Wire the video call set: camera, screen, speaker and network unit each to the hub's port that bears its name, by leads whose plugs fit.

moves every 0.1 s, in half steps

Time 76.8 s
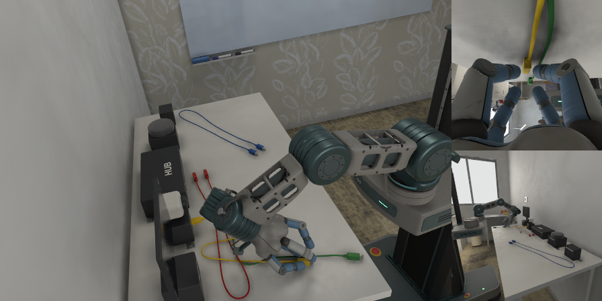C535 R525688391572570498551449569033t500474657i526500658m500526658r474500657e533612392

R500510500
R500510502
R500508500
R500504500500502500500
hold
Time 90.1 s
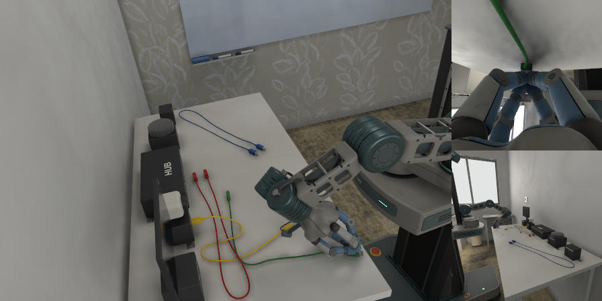C535 R556689396570569482562454563000t500491658i510500659m500510659r490500659e563616403

R502502498502500500500t500509495i486500492m500486492r515500492
R501498492510498498500t500499497i497500495m500497495r504500495e506496489
R499496486520498496500t500488499i511500498m500511498r490500498
R499498484528498495500t500483500i516500499m500516499r484500499
R499500486533498494500t500486501r486500500
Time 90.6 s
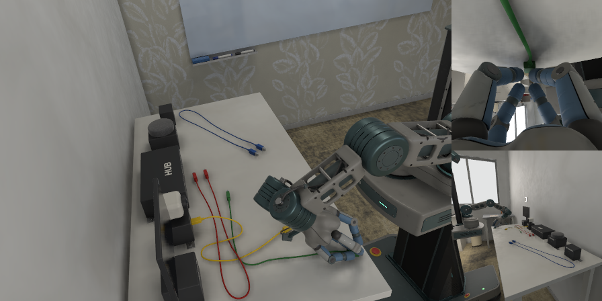C535 R556689394572569494560442555024t500478658i519500656m500520657r479500658e562614398

R500500488537500493500
R502502489533500494500i507500501
R501502492526500495500i505500501
R502500500514500498500i504500501
R501500508498500500500i502500501
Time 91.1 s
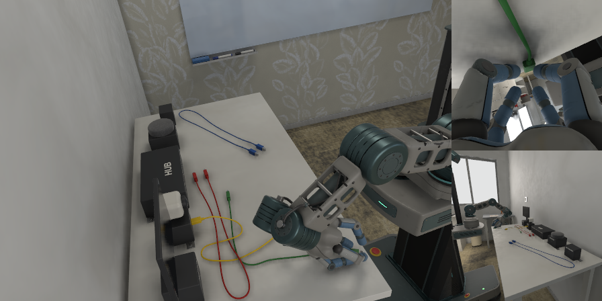C535 R556689393575565509557429541033t500474658i527500657m500526658r474500658e558612389

R501502514484500503500i499500501
R501502514476500504500i498500500
R500502510474500505500
R499504508470500505500
R499504508470500505500
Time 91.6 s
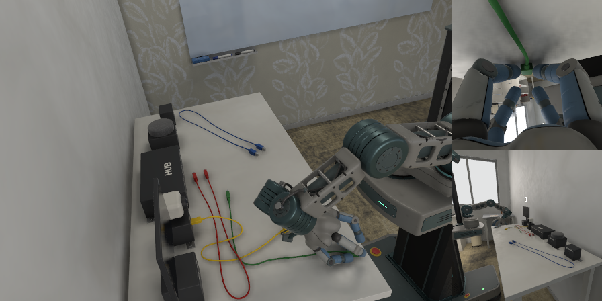C535 R556689395573568495560440554033t500474658i526500658m500526658r474500658e562614397

R499504508476500504500
R501504506484500503500
hold
hold
hold
R500502500t500505500i495500500m500494500r506500500
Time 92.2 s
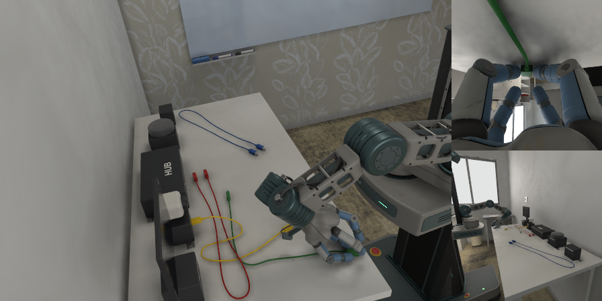C535 R556690396571569487561449561033t500474657i525500657m500526658r474500658e563616401

hold
Rt500499500i501500500m500494500r506500500
Rt500498500i501500500m500494500r506500500
Rm500494500r506500500
R500502500t500499500m500494500r506500500
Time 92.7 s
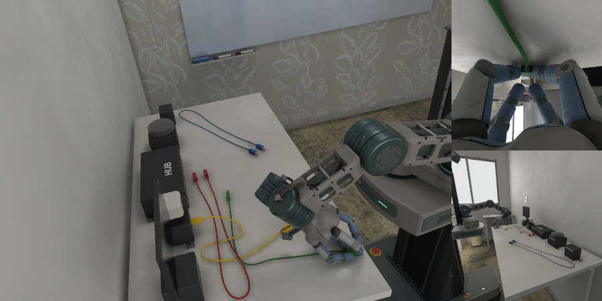C535 R556690396571569487561449561022t500476658i524500658m500517658r483500658e563616401

Rm500494500r506500500
Rm500494500r506500500
Rm500494500r506500500
Rm500494499r506500499
Rt500505498i492500497m500491495r509500495
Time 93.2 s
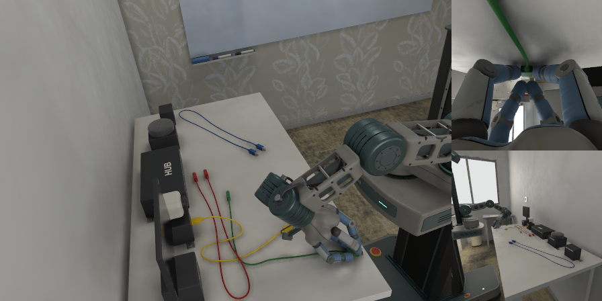C535 R556690396571569487561449561016t500476657i524500658m500511659r489500659e563617401

Rt500519490i470500483m500470478r530500478
Rt500532480i454500465m500456458r544500458
Rt500529482i458500468m500458462r542500462
Rt500523487i465500476m500465471r535500471
R500500500t500517492i473500484m500472480r528500480
R500502500t500515493i476500487m500475483r525500483
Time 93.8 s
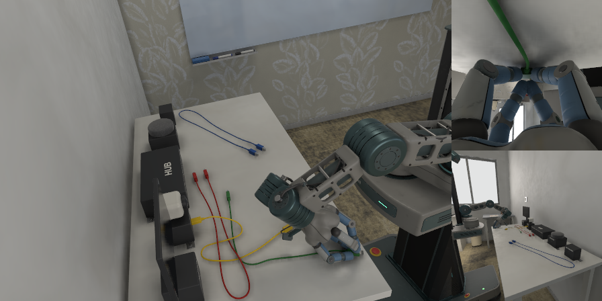C535 R556690396571569487561449561011t500478656i521500656m500508657r492500657e563617401

hold
R500502500
R500502500
hold
R500502500t500519490i470500481m500470477r530500477
R500504500t500523487i465500476m500465471r535500471
Rt500526484i461500471m500461466r539500466
Rt500529482i457500466m500458460r542500460
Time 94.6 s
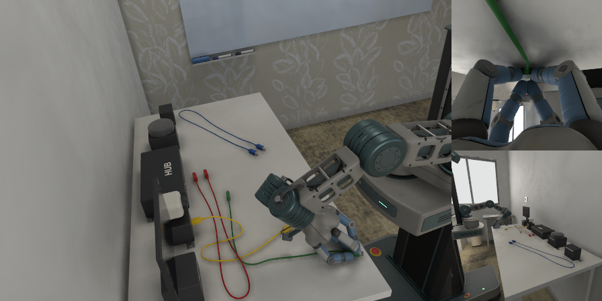C535 R556691396571569487561449561010t500479655i520500656m500508657r492500657e563617401

Rt500532479i454500461m500455454r545500454
Rt500533478i453500458m500454451r546500451
hold
hold
Rt500525486i461500471m500487492r513500492
Rm500504501r496500501
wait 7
R500492500
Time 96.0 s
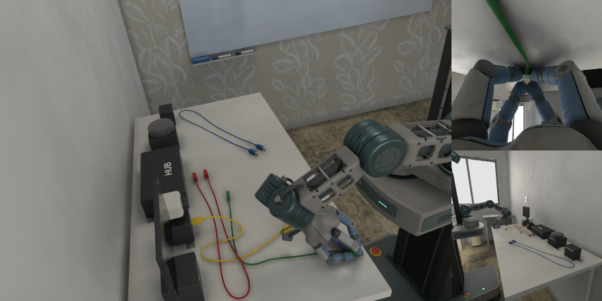C535 R556691396571569487561449561015t500479655i520500656m500512658r488500658e563617401

R500480500
R500464500e516472507
R500458502e516462509
R500470502
hold
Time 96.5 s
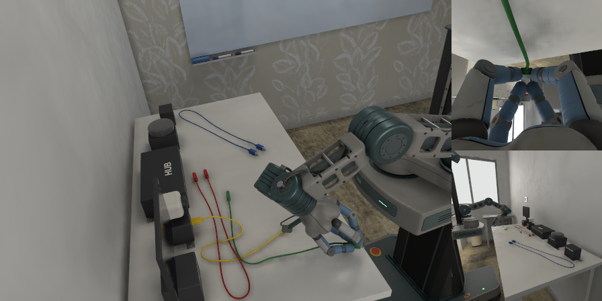C535 R556683396571569487561449561015t500479656i520500656m500512658r488500658e565610402

hold
hold
R495474515500490500500
R487450531500478500500
R477444551500468500500
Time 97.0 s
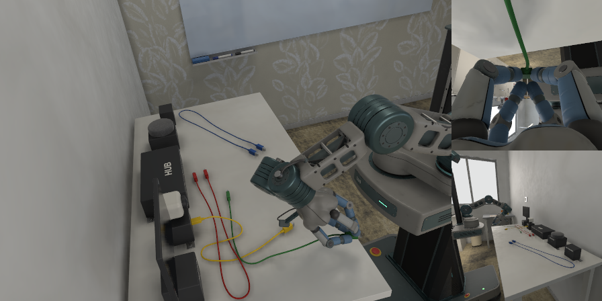C535 R554677401572569495554449567015t500479656i520500656m500512658r488500658e565604402

R469448563500460500500
R464460570500456500500
R462476572500454500500
R463488574500452500500
R463492576500450500500
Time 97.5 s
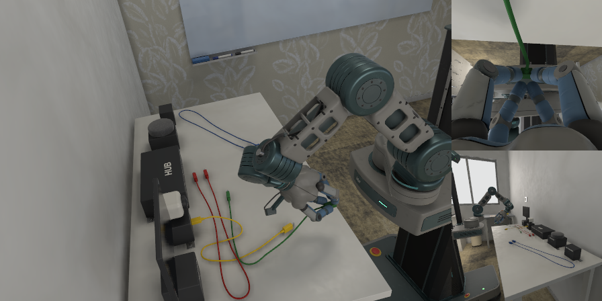C535 R545669420568570524523450583015t500479656i520500656m500512658r488500658e553580403

R464492573502448500500
R466494571502448500500
R468496569502448500500
R471498566502448500500
R471498562500448500500
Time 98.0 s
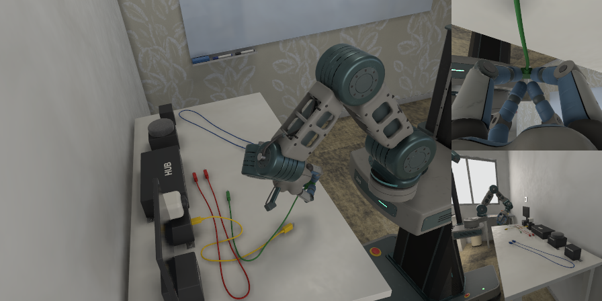C535 R535668440549570552482449584015t500479656i520500656m500512658r488500658e548576404

R471498562500448500500
R473500562502446500500
R474500560502446500500
R474498560500448500500
R472498560500448502500
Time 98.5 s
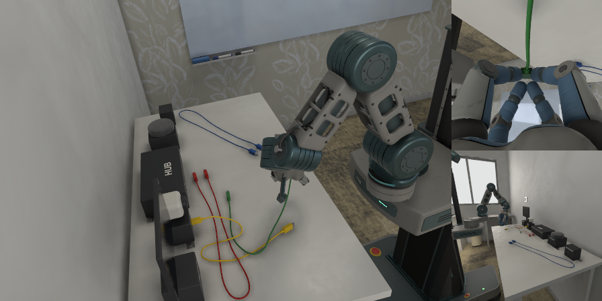C535 R527668457520570569445450567015t500479656i520500656m500512658r488500658e554571408

R472500560500448502500e542488517
R472500558502448500500e543492515
R472500558502446500500e542492519
R470500558500446500500e541488525
R470500558500448500500e538488530
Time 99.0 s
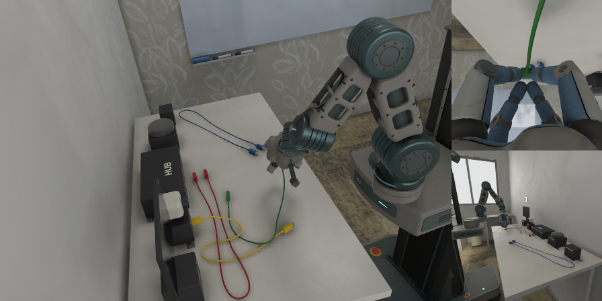C535 R518669472485570570420450534015t500479656i520500656m500512658r488500658e564568414

R468500559500448502500e534490532
R466502559500448502500e532492533
R466502559500448500500e525494536
R466502559500448500500e518496542
R462502562500448500500e509500547
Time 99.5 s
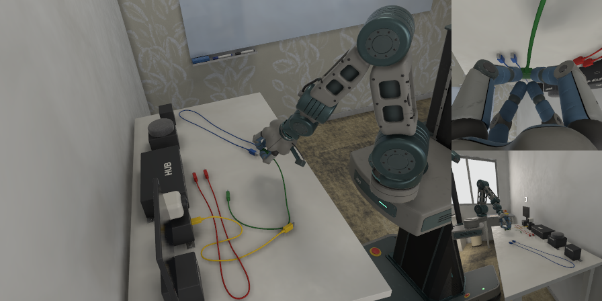C535 R509670485458570557414450498015t500479656i520500656m500512658r488500658e571566423

R461500564500446502500e493508564
R456502563500446502500
R450500562500446502500
R444502559500446500500
R439502556500446500500
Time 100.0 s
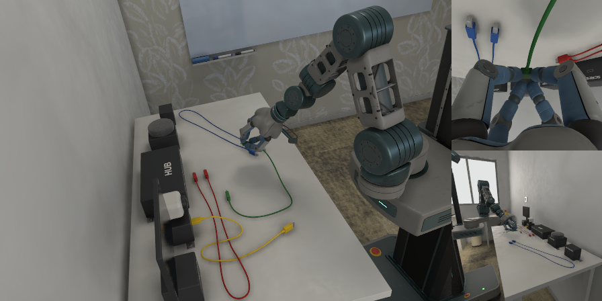C535 R493670501434570528426449455015t500479656i520500656m500512658r488500658e565570443

R432504551500446502500
R422504542500446502500
R413504536500446500500
R400504530500448500500
R387504525500450500500
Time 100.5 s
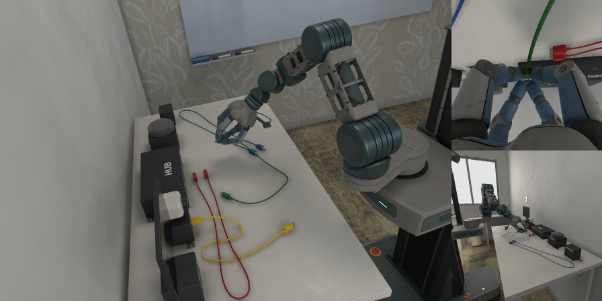C535 R473670509428570498452449428015t500479656i520500656m500512658r488500658e552582469

R385504517500460500500
R394506509500478500500
R415506503
R440508497
R464508494
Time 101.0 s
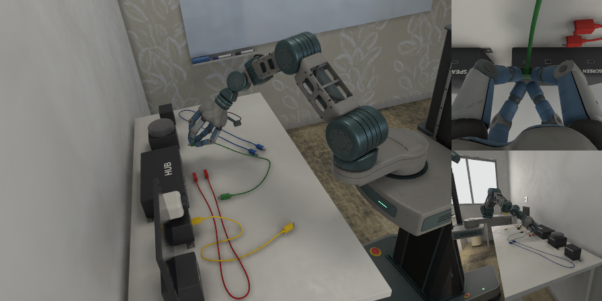C535 R447671511430570484467449421015t500479656i520500656m500512658r488500658e536592481

R485504497
hold
hold
R500502500
hold
hold
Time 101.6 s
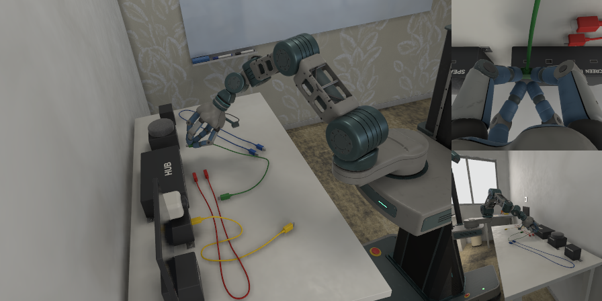C535 R446672511430570485467449421015t500479656i520500656m500512658r488500658e535593481

R498510498
R494524499
R489534498502498500500
R485538497
R483534497502498498500
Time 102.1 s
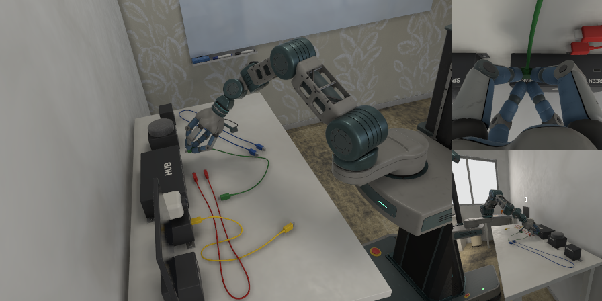C535 R444678510430570485467450420015t500479656i520500656m500512658r488500658e532596482

R483526497
R487516496
R491506497
hold
hold
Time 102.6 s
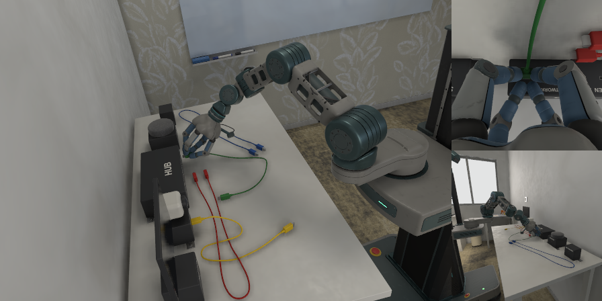C535 R441682509431570484467450420015t500479656i520500656m500512658r488500658e530599483

hold
R496500499
R491500497502500500500
R491500497
R491500496
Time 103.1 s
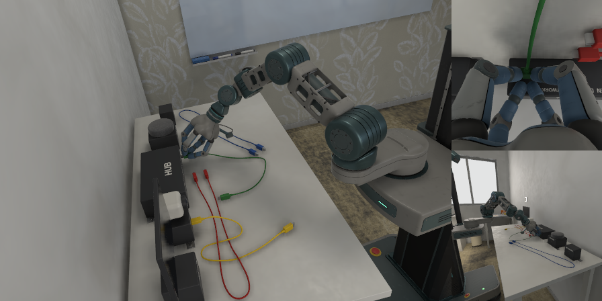C535 R439682509431571485467451419015t500479656i520500656m500512658r488500658e529599482

R489502496
R489502496498500502500
R489502496
R487502494501500504500
hold
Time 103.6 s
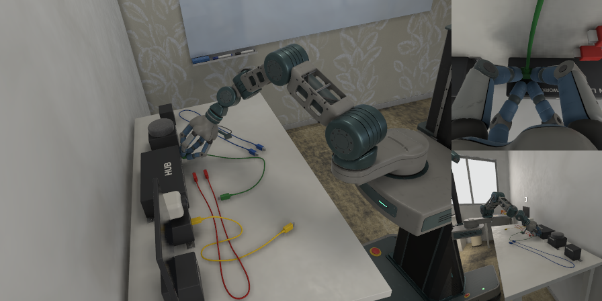C535 R438682509430570485467450420015t500479656i520500656m500512658r488500658e528600482

hold
R493502497500500510500
R498502498501500518500e511514504
R498502498500500520500
R495502497497500519500
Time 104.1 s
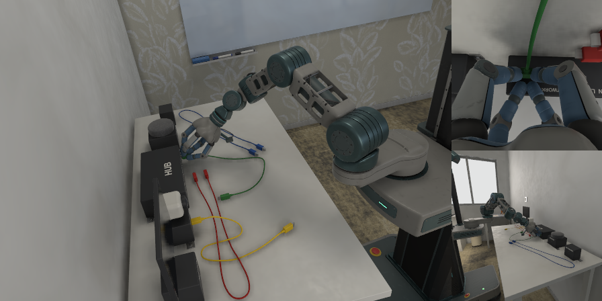C535 R438683509424563485472448420015t500479656i520500656m500512658r488500658e530602483

R491500496498498513500
R484500493
R478500490501500504500
R473500487
R471500487
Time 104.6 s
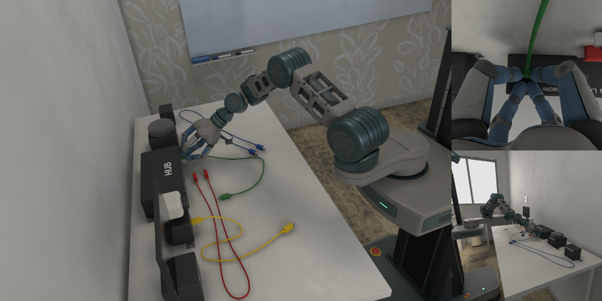C535 R437682508421560485474446420013t500479656i520500656m500511657r489500657e530603484

R471500485i474500485m500500501r500500501
Rm500501502r499500502
Rm500502503r498500503
Rm500504503r496500503
R473502485m500505504r494500504
Ri483500492m500507503r493500503
hold
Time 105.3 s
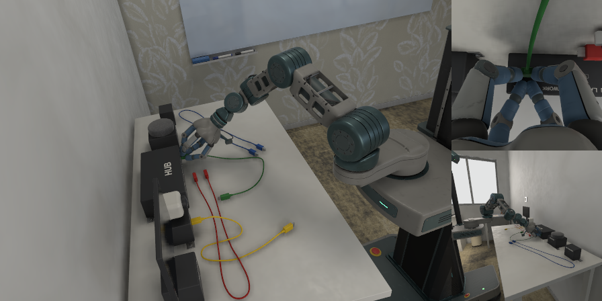C535 R437682509421560486473446420012t500479655i521500656m500510658r490500658e530603484

Rt500507496i504500499m500502500r498500500
R473502485t500486500i509500498m500504500r496500500
Rt500481499i509500498m500505501r494500501
Rt500480499i509500498m500507502r493500502
Rt500496501i505500501m500508505r491500505
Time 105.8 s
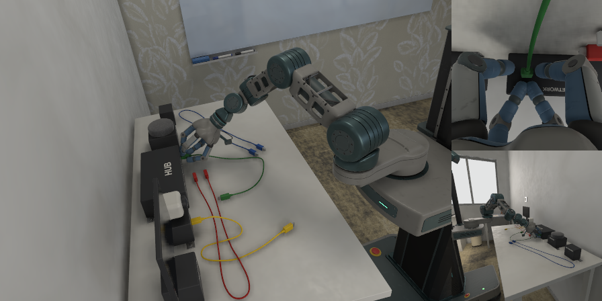C535 R437683509421559486474446420031t500460654i532500654m500510655r490500655e530603484

Rt500508501i500500502m500506505r492500505
hold
hold
hold
hold
R486498492
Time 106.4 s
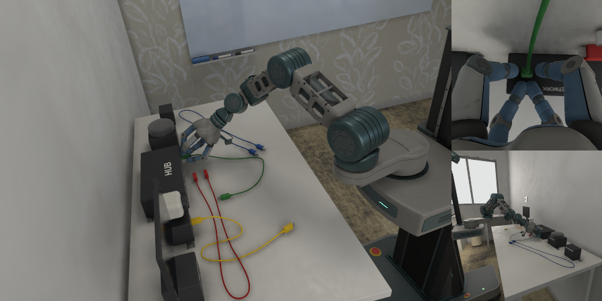C535 R437682509421559486474446420020t500470655i531500656m500510656r490500656e530603484

R500494498
R511490502
R519488503t500503500i499500500m500502501r499500501
R517494505m500499499r503500500
Rt500501501r504500499
